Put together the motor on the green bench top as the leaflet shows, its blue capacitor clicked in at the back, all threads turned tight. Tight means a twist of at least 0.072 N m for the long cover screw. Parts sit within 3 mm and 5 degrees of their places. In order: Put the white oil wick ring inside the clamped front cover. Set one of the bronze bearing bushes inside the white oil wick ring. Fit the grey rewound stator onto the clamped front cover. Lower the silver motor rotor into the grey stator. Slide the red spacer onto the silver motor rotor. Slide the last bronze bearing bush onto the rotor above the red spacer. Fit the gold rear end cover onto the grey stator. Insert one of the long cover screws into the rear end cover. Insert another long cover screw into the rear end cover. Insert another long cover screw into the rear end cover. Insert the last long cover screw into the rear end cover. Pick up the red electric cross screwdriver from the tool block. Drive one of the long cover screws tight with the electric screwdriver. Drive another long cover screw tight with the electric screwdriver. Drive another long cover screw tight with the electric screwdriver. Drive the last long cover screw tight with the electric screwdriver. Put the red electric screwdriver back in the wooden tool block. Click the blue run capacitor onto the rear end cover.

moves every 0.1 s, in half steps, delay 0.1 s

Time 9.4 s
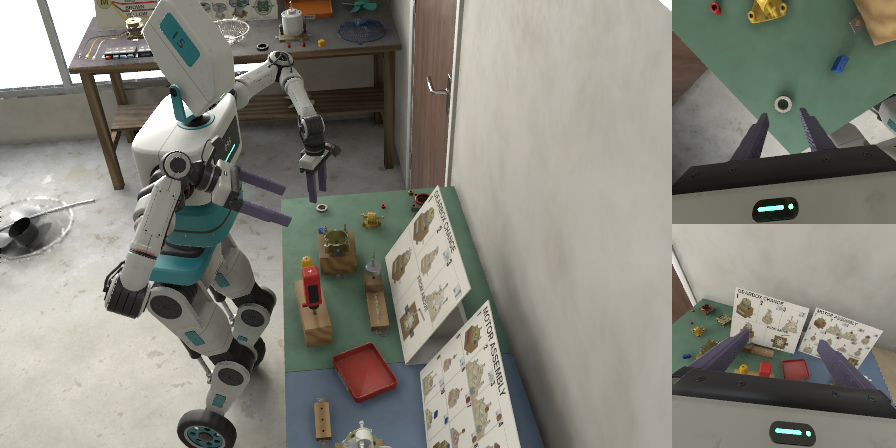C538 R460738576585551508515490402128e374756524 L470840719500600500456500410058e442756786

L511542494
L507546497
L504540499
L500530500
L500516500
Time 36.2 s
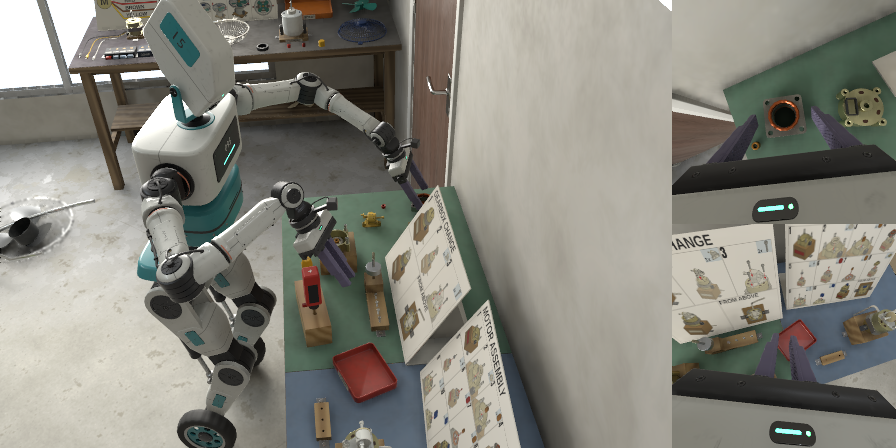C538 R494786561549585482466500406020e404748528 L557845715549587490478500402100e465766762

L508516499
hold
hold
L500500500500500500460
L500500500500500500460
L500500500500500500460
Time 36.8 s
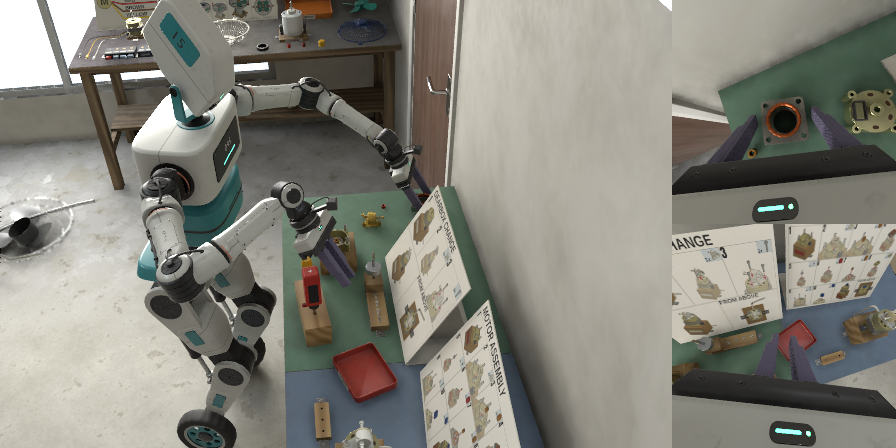C538 R494786561549585482466500406020e404748528 L559848715549586490479501402100e466767761

L500500500500500500460
L500500500500500500490
L500500500500500500490
L500500500500500500490
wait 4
L500482500
L500462500500502500500
R500500500 L503432497499510498500
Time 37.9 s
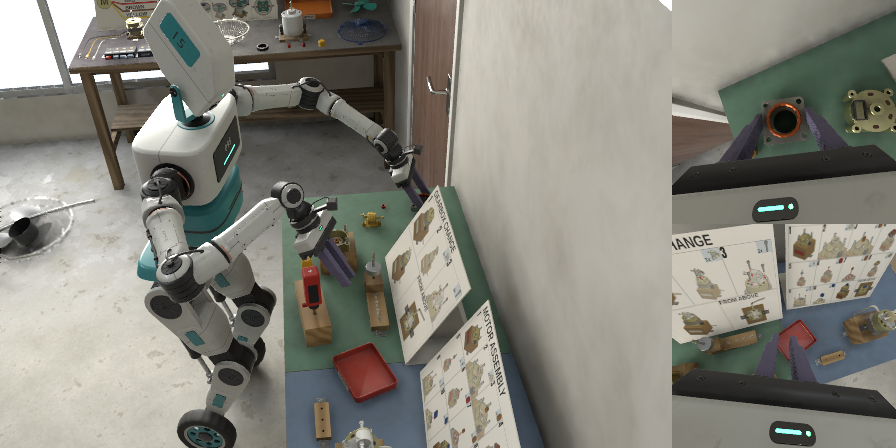C538 R495786561549585482466500406020e404748528 L559845715549587490478501402078e465765762

L498412494499520498500
L486410484500526500500
L469422473500532500500e486466526
L445444456499534498500e484474527
L427462442498534501500e480486527
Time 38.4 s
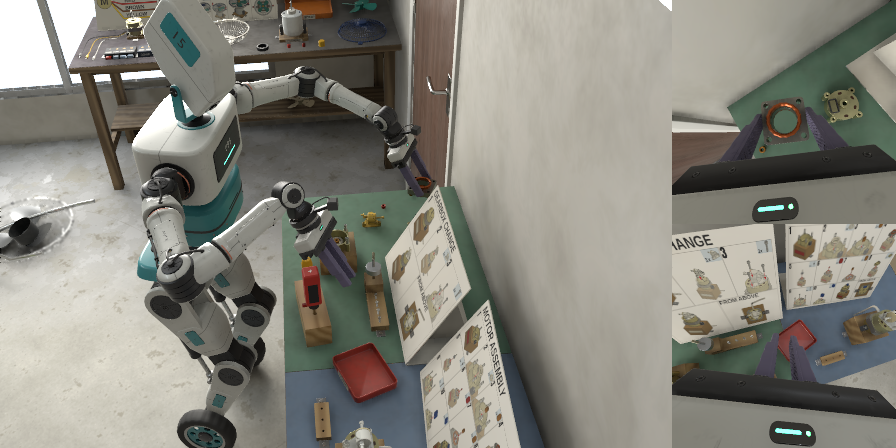C538 R495786561549585482466500406020e404748528 L554826710546587479457501410078e462757769

L416474435500534500500e484488521
L416476435500534500500
L416476435498534501500
L416476435498534501500
L415476438500534500500
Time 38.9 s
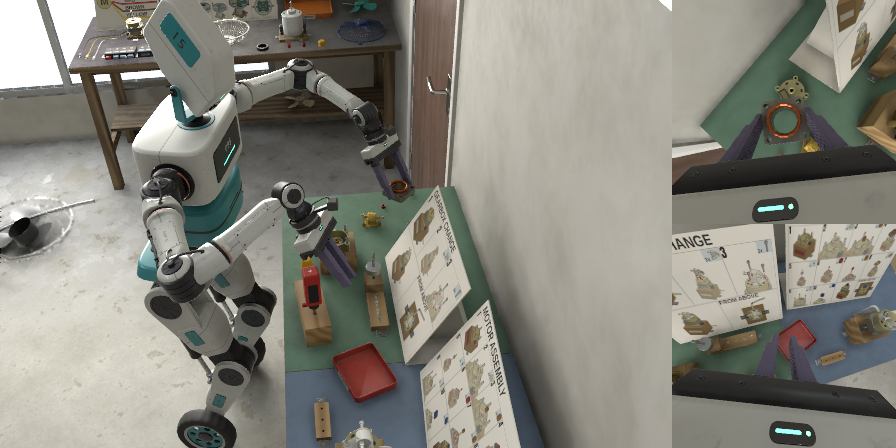C538 R495786561549585482466500406020e404748528 L529820691535587465428501431078e458755773

L416476435500534500500
L416476435498534501500
L414476436498534501500
L415476438500534500500
L415476438500534500500e514488486
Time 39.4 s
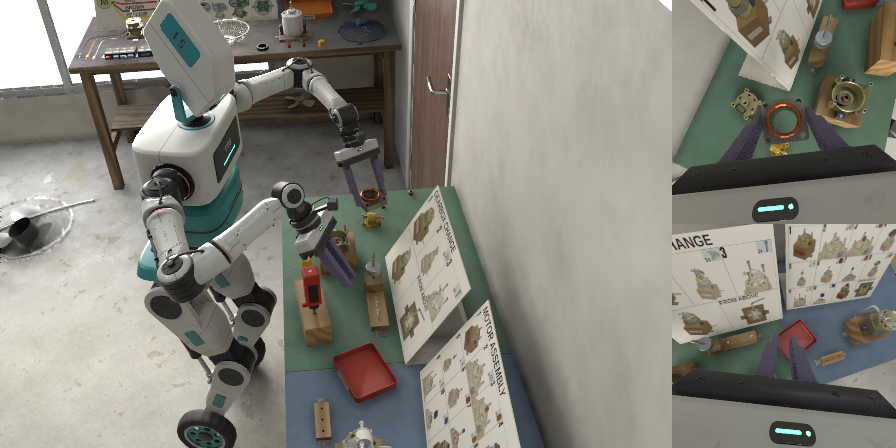C538 R495786561549585482466500406020e404748528 L508814675523587456411501454078e459754772

L416476440498532501500
L418480441498532501500
L431496453500532500500
L449514466500530500500
L470526481499522503500
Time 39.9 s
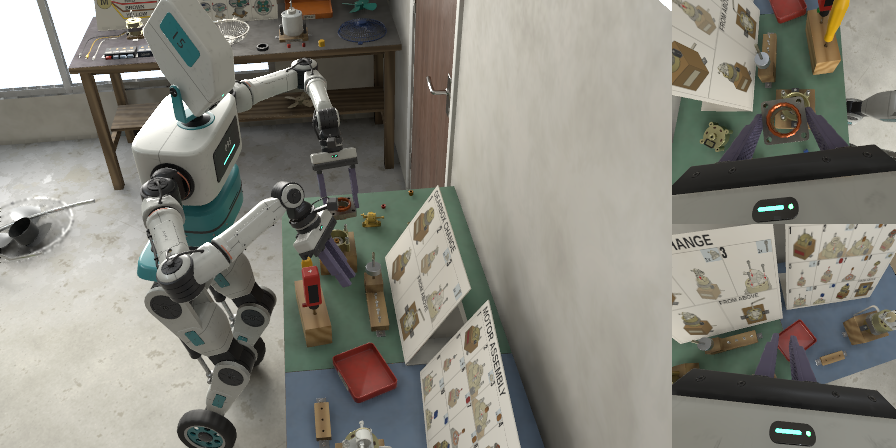C538 R495786561549585482466500406020e404748528 L487812660509587451401501484078e464754766

L489524493499514503500
L497514499500506500500
hold
hold
hold
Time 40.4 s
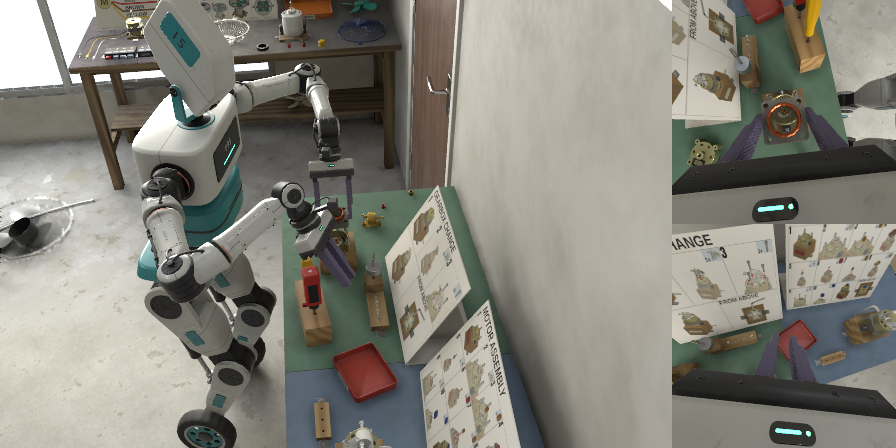C538 R495786561549585482466500406020e404748528 L484816658504587451400500493078e465756765

L501496502
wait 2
L501496485497500499500
L503498469
L501506463498500501500
L501512468
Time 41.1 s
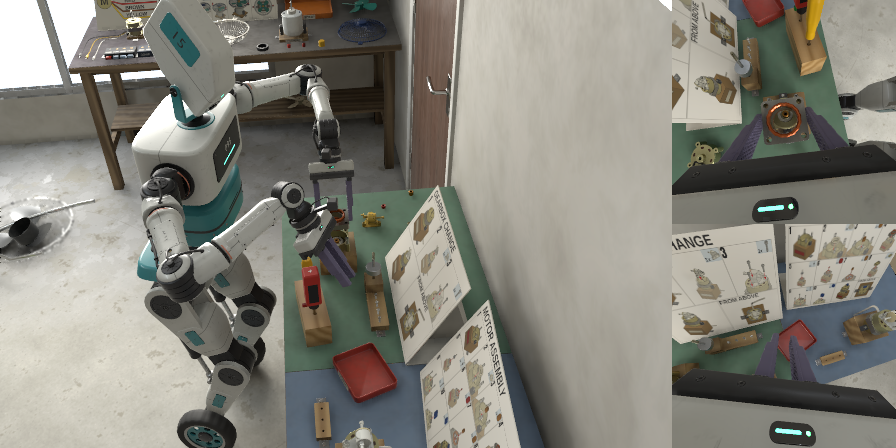C538 R495786561549585482466500406020e404748528 L485817653504586450400500493078e467757761

L502514482497500499500
L500514496
L501514502e499500503
L500510500
L500502500
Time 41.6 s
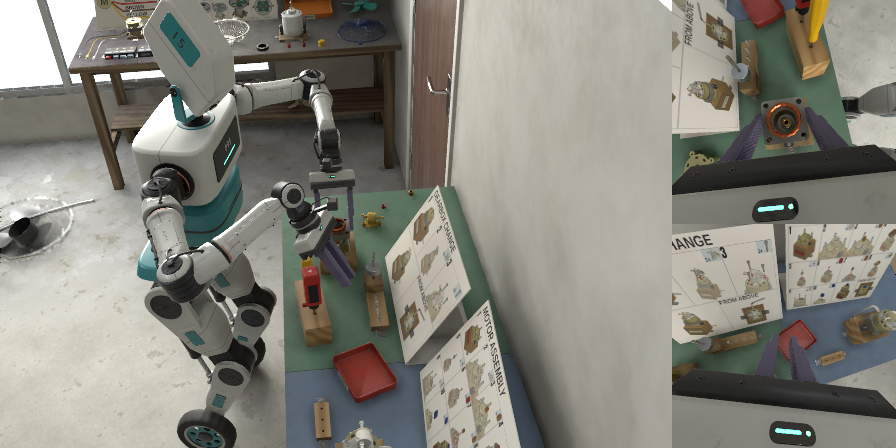C538 R495786561549585482466500406020e404748528 L485822651504586449400501493078e469758759

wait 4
L499496503
hold
hold
L501504502
L499514503
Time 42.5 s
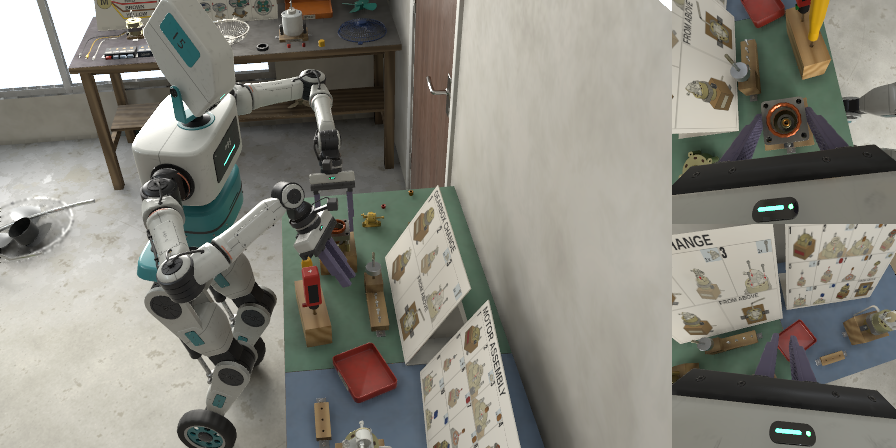C538 R495786561549585482466500406020e404748528 L485823651504586449400501493078e468759759

L501516502
L501512502
L499506503
hold
hold
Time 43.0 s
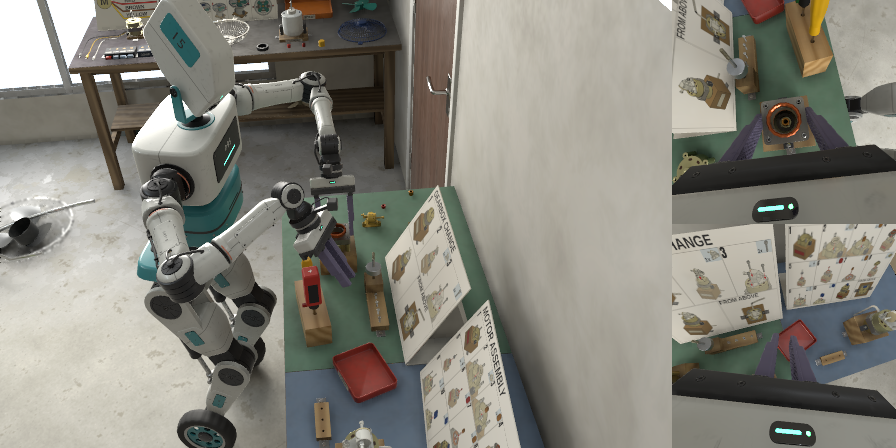C538 R495786561549585482466500406020e404748528 L485826651504586449400501493078e468761759

hold
L501500502500500500512
hold
hold
hold
hold
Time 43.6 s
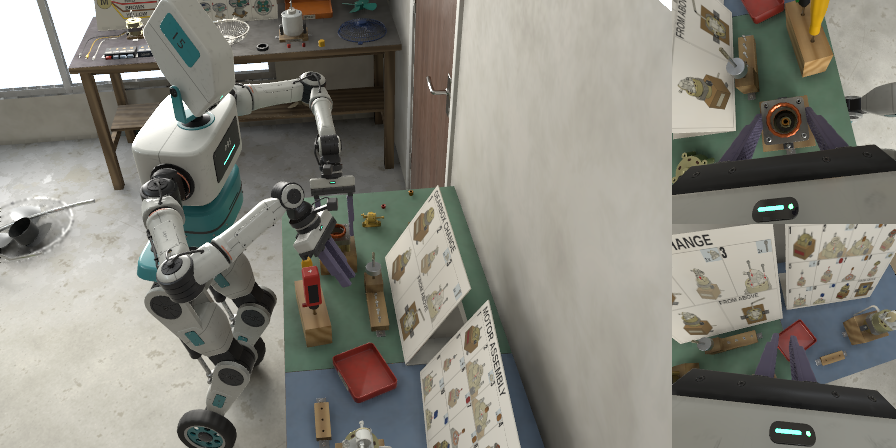C538 R495786561549585482466500406020e404748528 L486826651505586448400501493090e468761759

hold
hold
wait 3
L498502501
hold
hold
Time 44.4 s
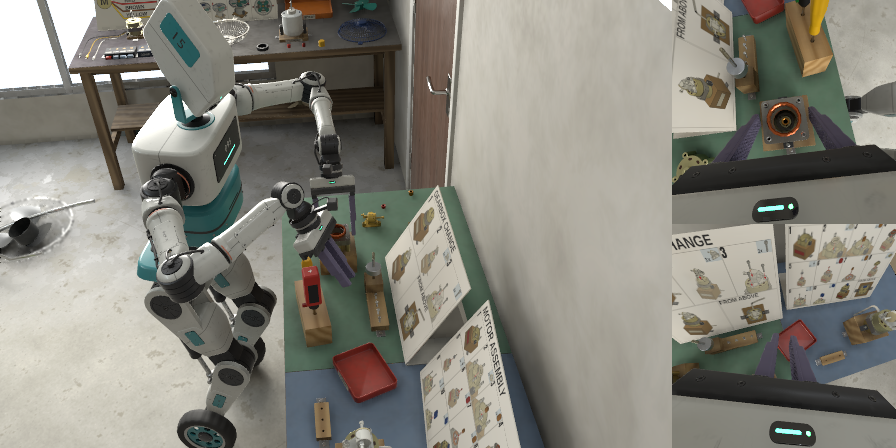C538 R495786561549585482466500406020e404748528 L485826651504586449400501493090e468761759

hold
L500482500
L503466497500498500500
L516458481500490500500
L531458463500480500460
L545464449503472501460
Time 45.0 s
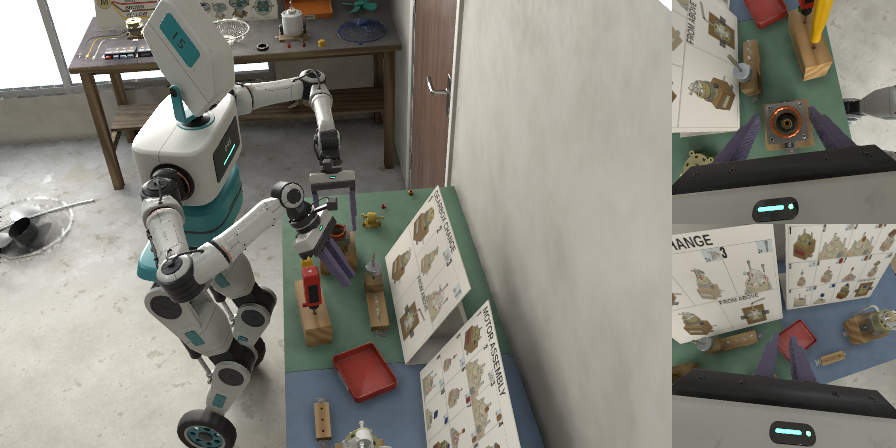C538 R495786561549585482466500406020e404748528 L488819648507586449401501487090e471757755

L552472440503466501460
L555474437500464500460
L554476439499464498469
L549478443499466498500e518482429
L543480450500470500500e513480438
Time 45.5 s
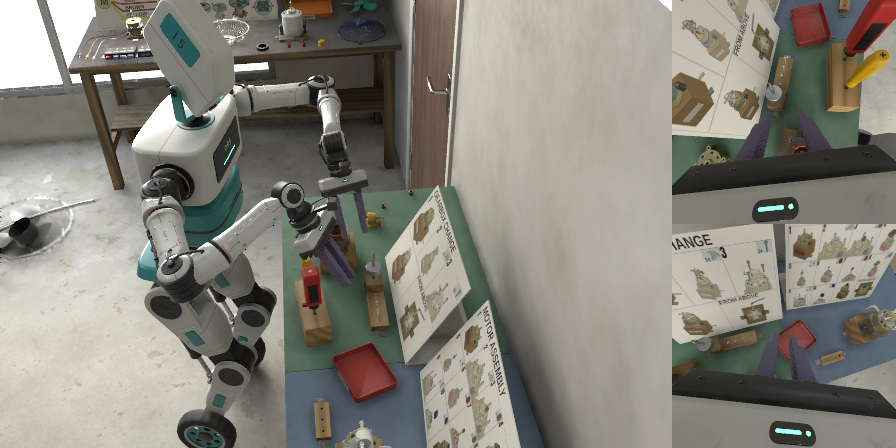C538 R495786561549585482466500406020e404748528 L503811630523586455411500454050e478753735

L532486465500478500500
L519490478499488498500
L509494490499494498500
L504498499
hold
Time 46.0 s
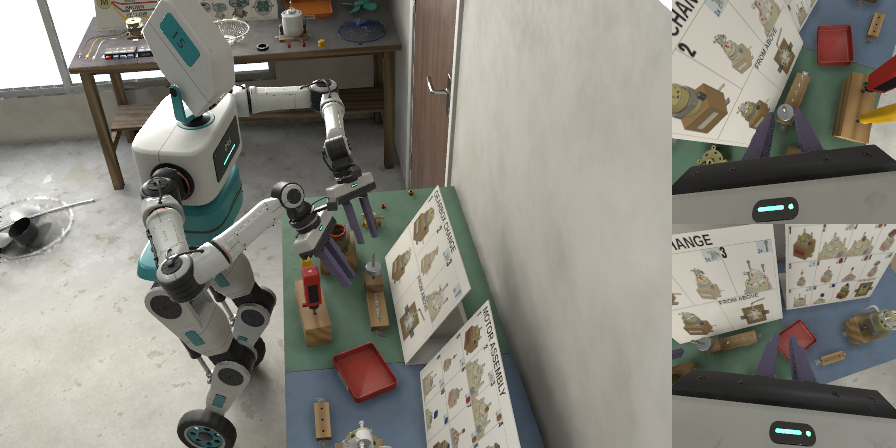C538 R495786561549585482466500406020e404748528 L508808625528586459418500443036e479751727

hold
hold
L502512495
L507524489
L509534484
L512538481
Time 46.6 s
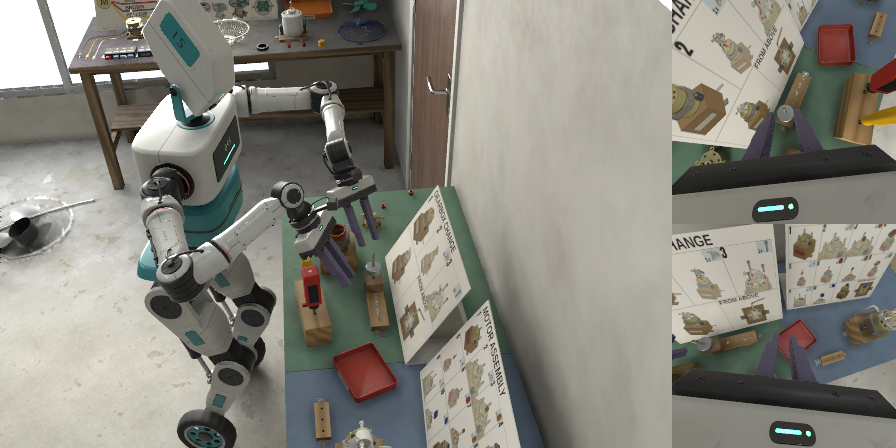C538 R495786561549585482466500406020e404748528 L509812623528586459417500444036e479754725

L512540481
L513538482
L510528486500502500500
L505520492
L502510495
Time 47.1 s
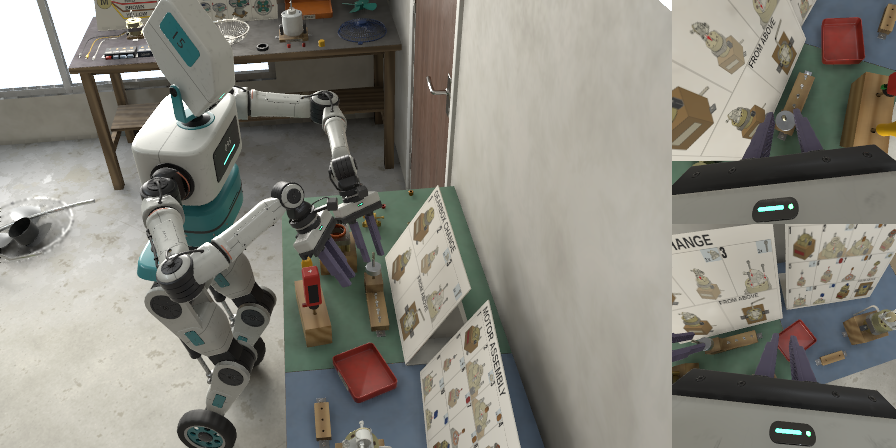C538 R495786561549585482466500406020e404748528 L512822619528587459417500444036e479758720

hold
hold
L500500500500500500464
hold
hold
hold
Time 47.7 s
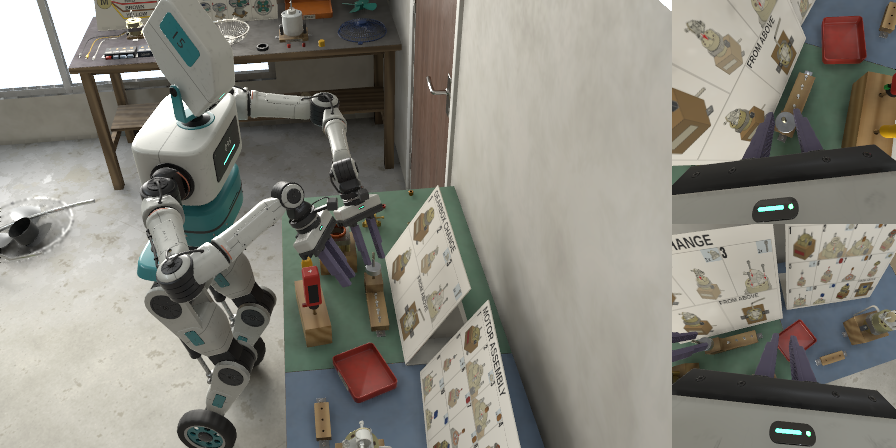C538 R495786561549585482466500406020e404748528 L512822618528587458417500444009e479759720

hold
hold
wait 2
L500482500
L500462500
L500440500
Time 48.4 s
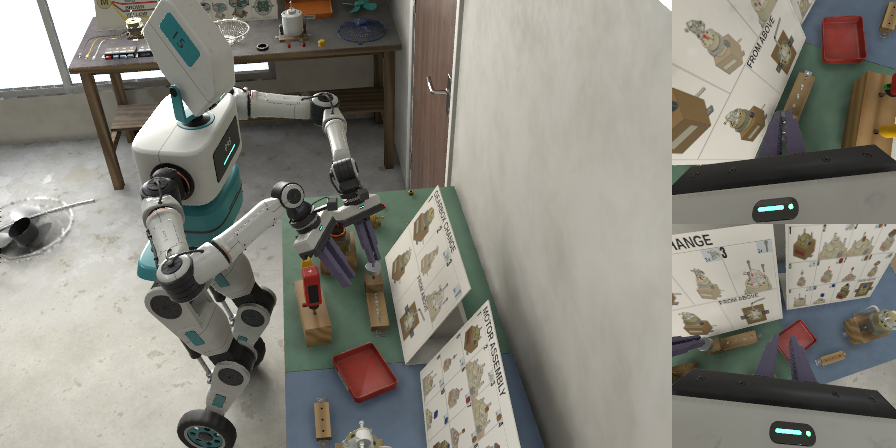C538 R495786561549585482466500406020e404748528 L512820618528587459417500444008e479757720

L500428500
L500422500
L498418501
L492412507
L484410521
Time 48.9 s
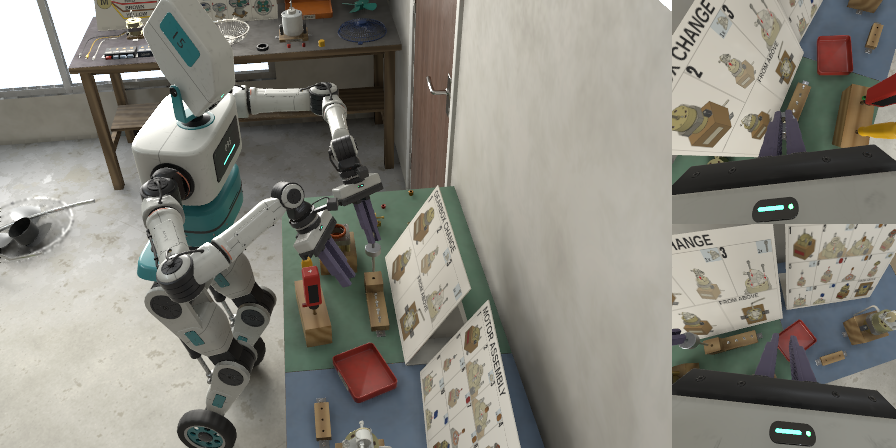C538 R495786561549585482466500406020e404748528 L512797619528587459417500444008e479746721

L465430545
L447458569e491474574
L439476582e486482584
L435482584e482488584
L435484584
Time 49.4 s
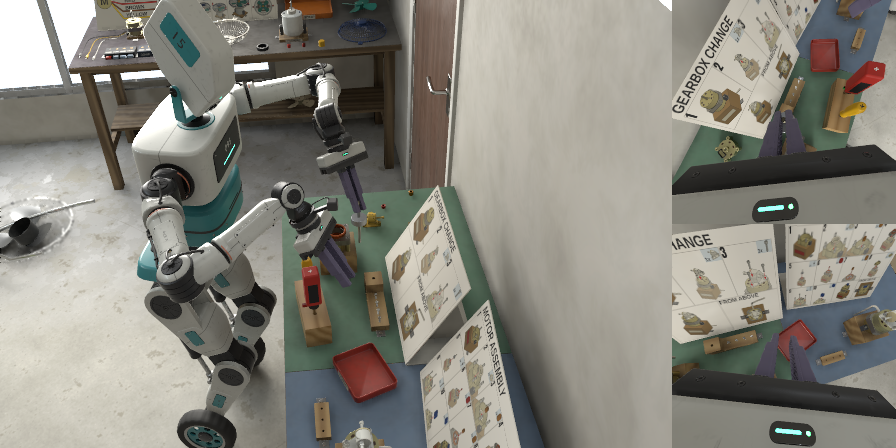C538 R495786561549585482466500406020e404748528 L499786635528586458417500444008e476739739

L436486581
L441500575
L451514563
L470526539
L488530515
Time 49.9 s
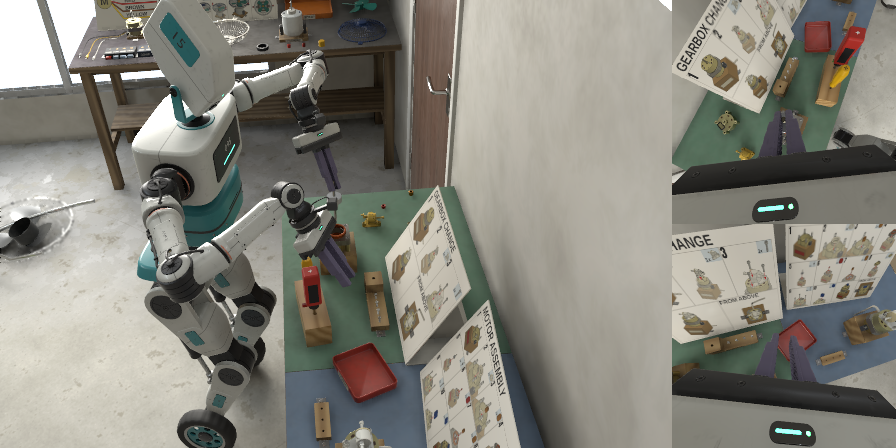C538 R495786561550585482466500406020e404748528 L484785655529586458417500444008e469741757

L497522503
hold
hold
hold
hold
L509502484
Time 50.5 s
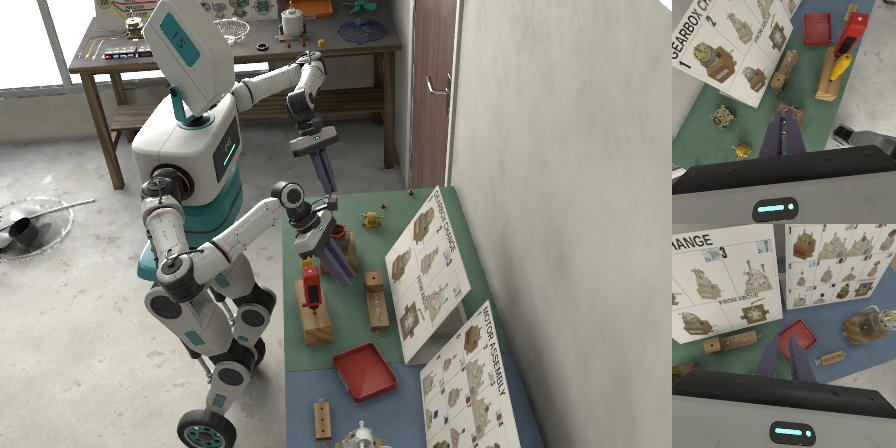C538 R495786561549585482466500406020e404748528 L483789655528587458417500444008e469742758

L517506472
L515518477
L507530489
L501536497
L500536500
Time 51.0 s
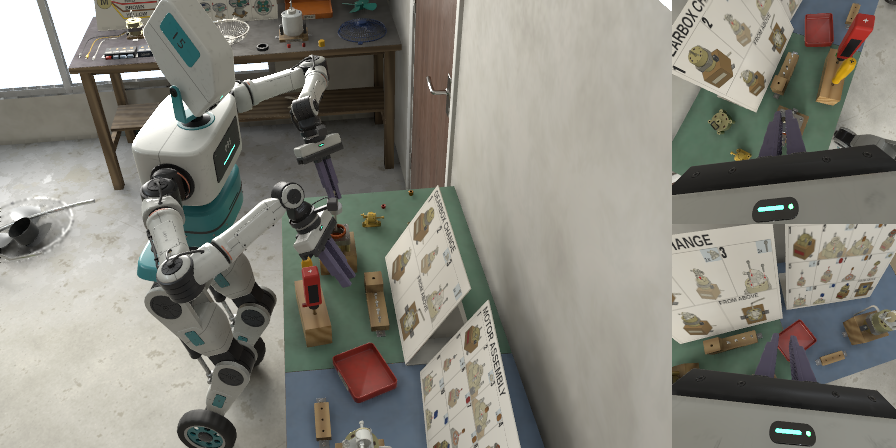C538 R495786561549585482466500406020e404748528 L486794651528587459417500444008e472746753

L500532500e499508503
L498526501
L498518501
L500512500
hold
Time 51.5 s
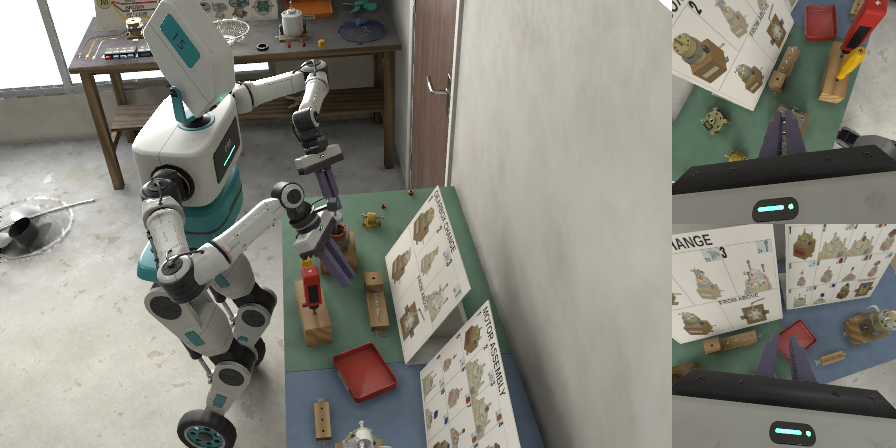C538 R495786561549585482466500406020e405748528 L486802651528587458417500444008e472748754

hold
hold
hold
L500510500
L500524500
L498530501
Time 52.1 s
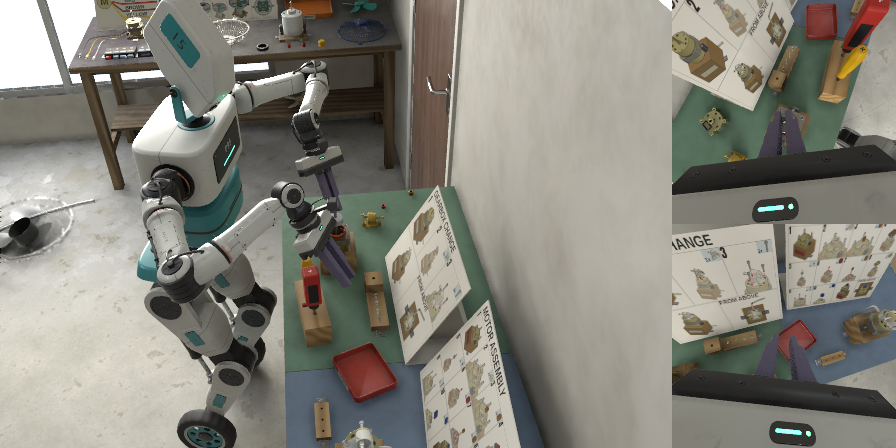C538 R495786561549585482466500406020e405748528 L486805651528587458417500444008e472750754

L498530501
L500530500
L501530502
L501528502
L500526500
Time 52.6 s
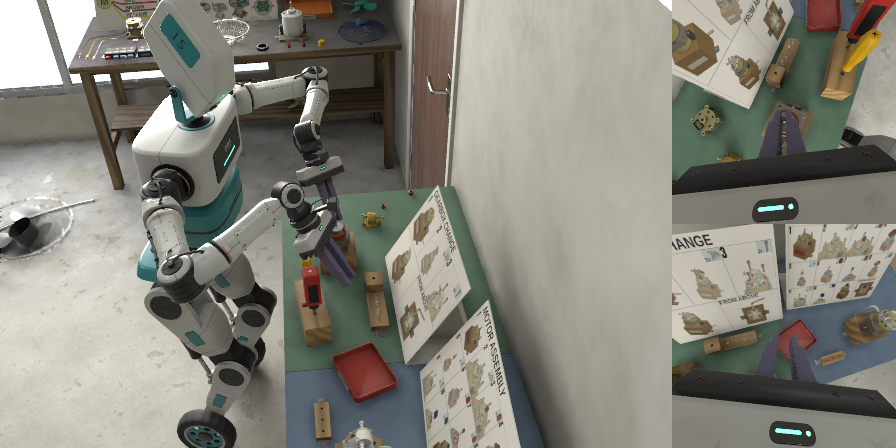C538 R495786561549585482466500406020e405748528 L486813651528587458417500444008e471755754

L500520500
L500512500
L498506501
hold
L500498500
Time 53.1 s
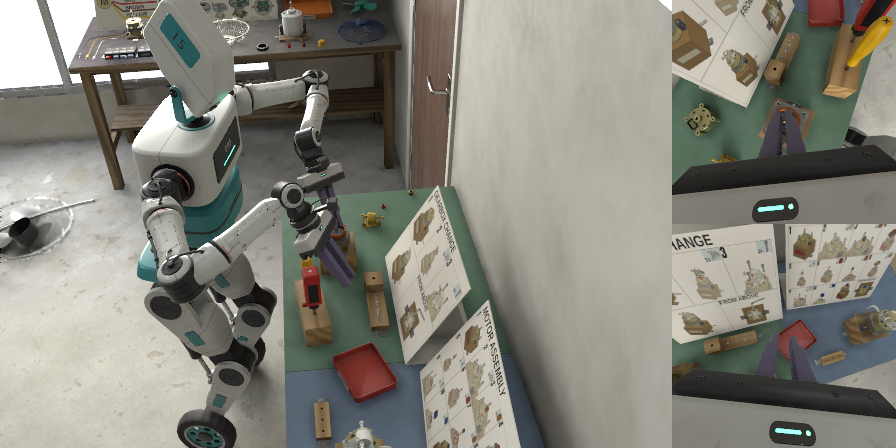C538 R495786561549585482466500406020e405748528 L486817651528587458417500444008e471757754

hold
hold
hold
L500500500499500498517
hold
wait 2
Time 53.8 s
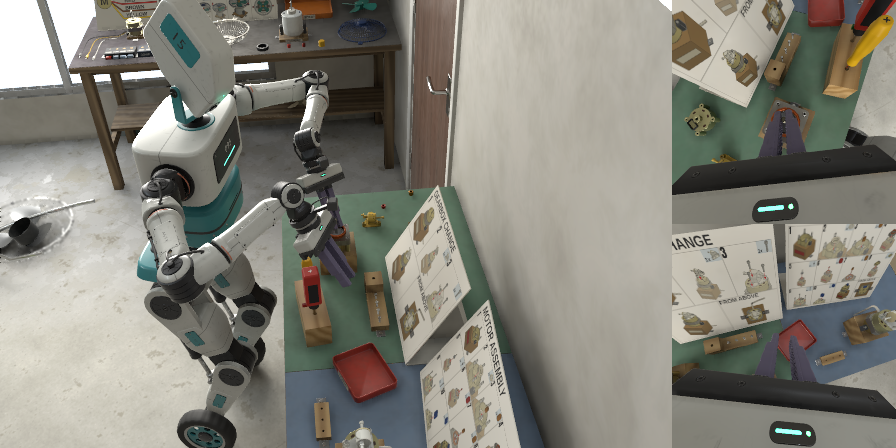C538 R495786561549585482466500406020e405748528 L486817651528586458417500444011e471757754

hold
hold
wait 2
L500482500
L500462500
L498446501e502464499
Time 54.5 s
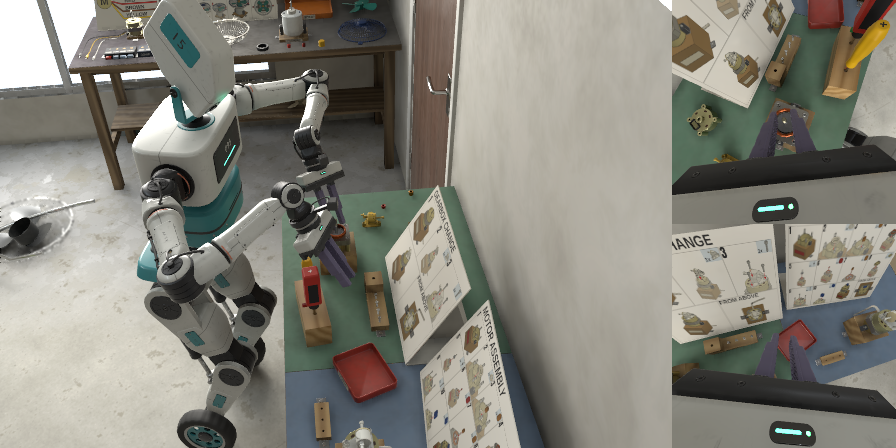C538 R495786561549585482466500406020e405748528 L486812651528586458417500444025e471755754

L501436504501500502511
L510444522
L521466545503498501500
L533500567
L541528581503500501500
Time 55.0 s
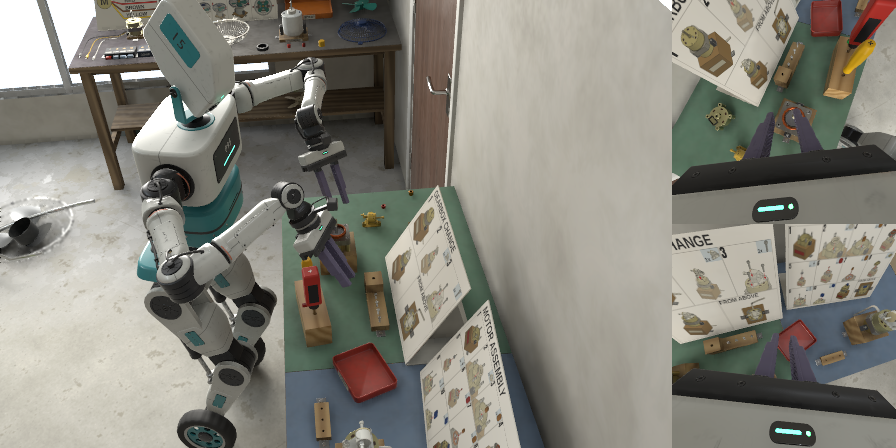C538 R495786561550585482466500406020e404748528 L492803662528587460417501444036e467749762

L543542586
L543542586503500501500
L543542586e449506553
L543542586503500501500
L545540588
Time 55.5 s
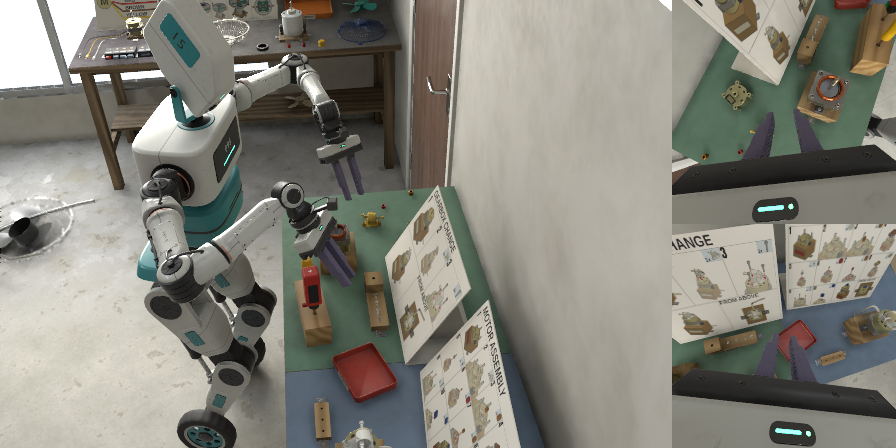C538 R495786561550585482466500406020e404748528 L503814684527588461417501444036e453753779

L544540588503500501500
L544540588
L543540586503498501500
L543542586
L542542585503500501500
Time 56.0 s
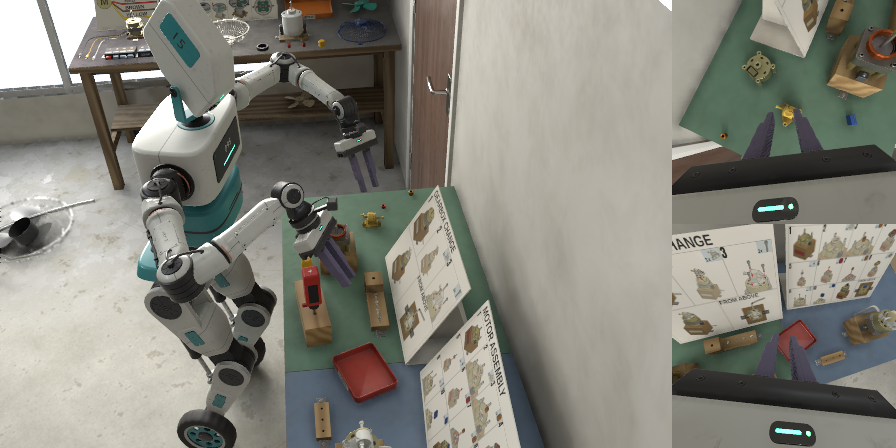C538 R495786561550585482466500406020e404748528 L514825708526589462417500444036e443755786

L537548576
L530554557503500501500
L516550532
L506538511
L501520504
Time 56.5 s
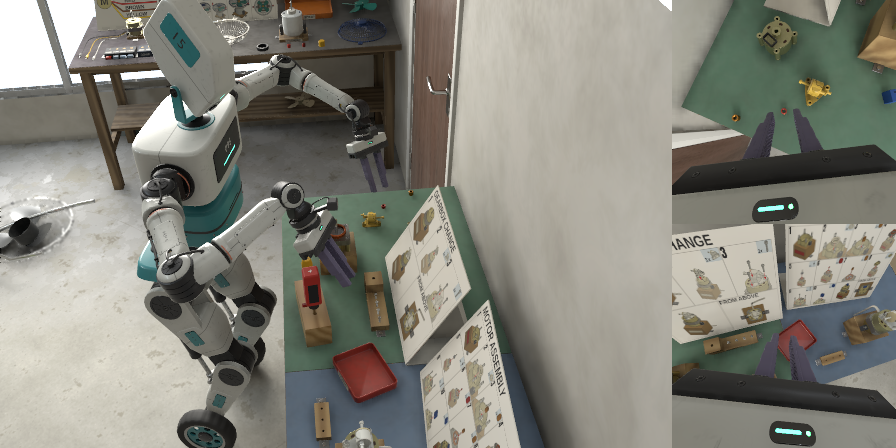C538 R495786561549585482466500406020e404748528 L521838721525590463417500444036e443758785

hold
hold
hold
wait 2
L504514492e509496495
L510530486
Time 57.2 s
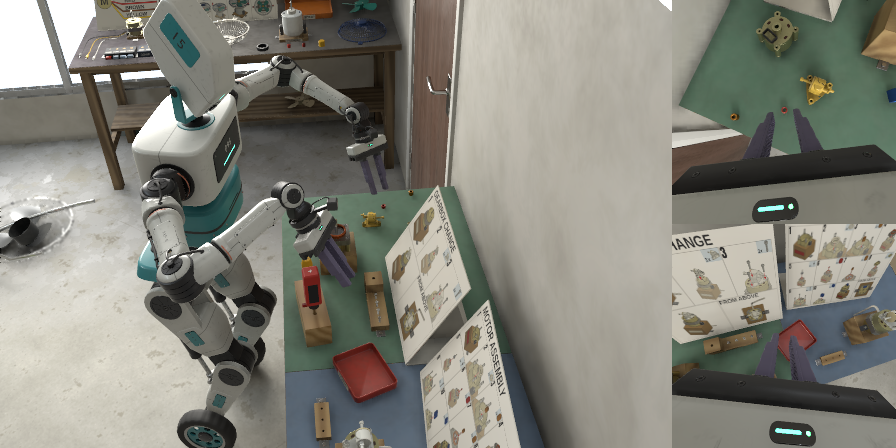C538 R495786561550585482466500406020e404748528 L521840721525590464417500444036e444758785

L512540481
L512546481
L511538483
L507528489
L505514496
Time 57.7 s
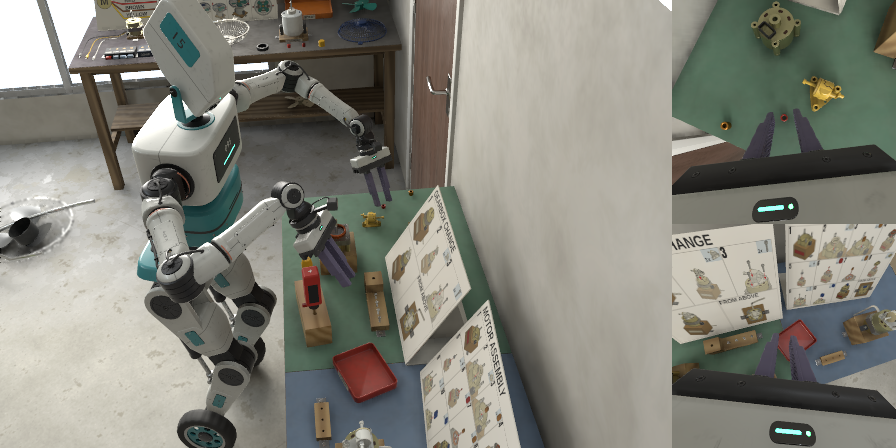C538 R495786561549585482466500406020e404748528 L524850717525590464417500444036e449762780

hold
L500500500
hold
L498500501500500500473
hold
L500500500
hold
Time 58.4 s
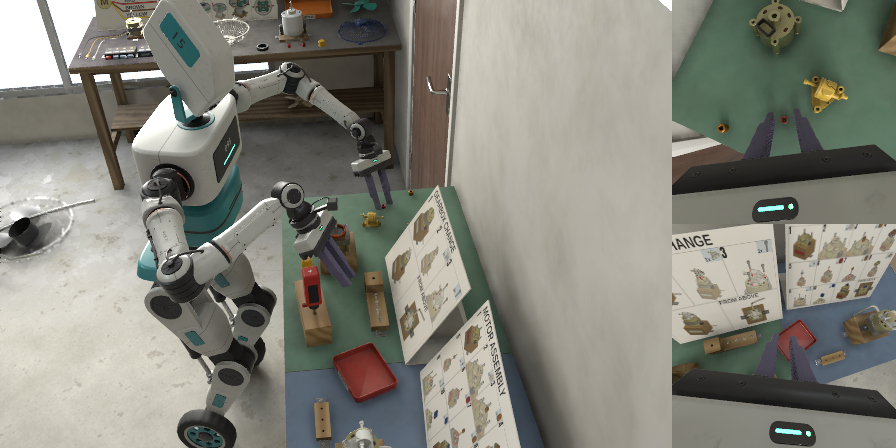C538 R495786561549585482466500406020e404748528 L524851717525590464417500444030e449763780

hold
hold
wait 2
L500482500
L500460500
L496438495
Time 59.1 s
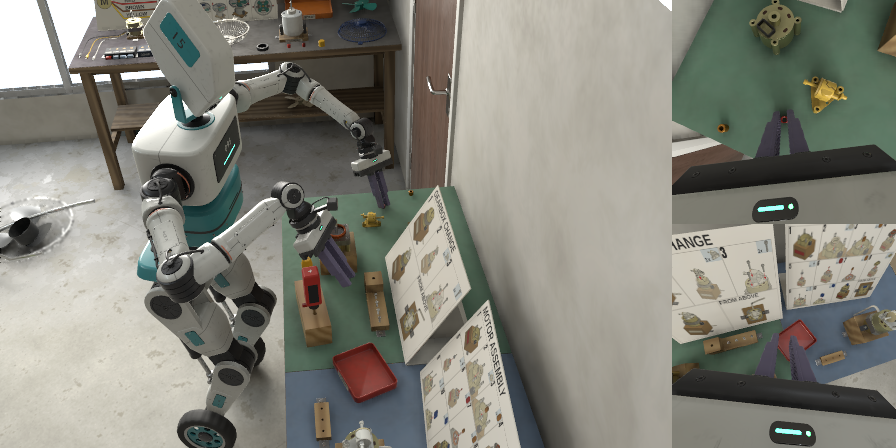C538 R495786561549585482466500406020e404748528 L524848717525590464417500444013e449761781

L490424485
L473428461
L455442436
L447450426
L445452422
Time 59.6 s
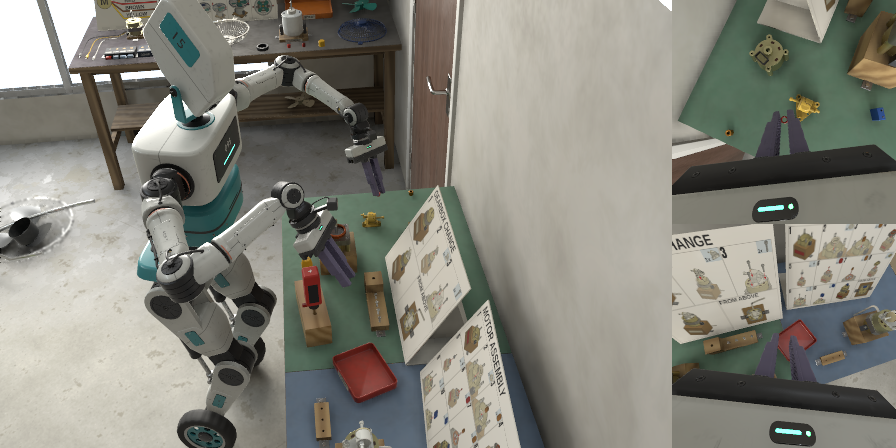C538 R495786561549585482466500406020e404748528 L515829704525590464417501444013e447756782

L445452422e520482486
L445452422501500502500e528482479
L446450424
L446452424
L445452422
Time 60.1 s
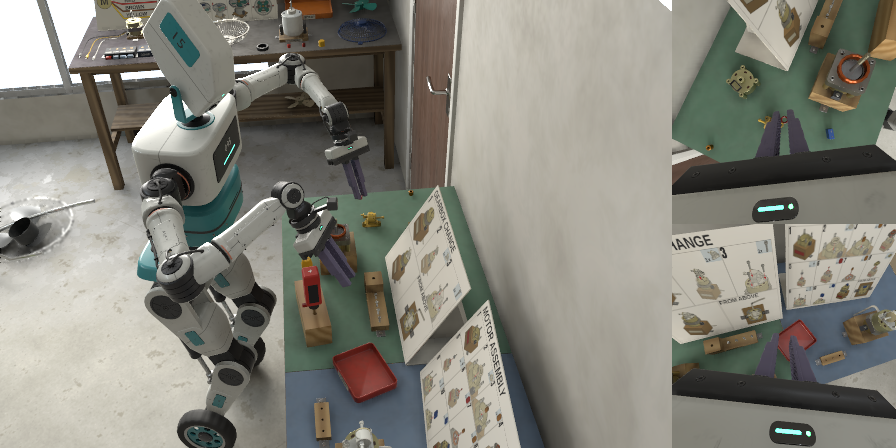C538 R495786561549585482466500406020e404748528 L502816685525590464418501443013e455753776

L445450422
L446452424
L446454424e546474440
L447468428e543472437
L455486438
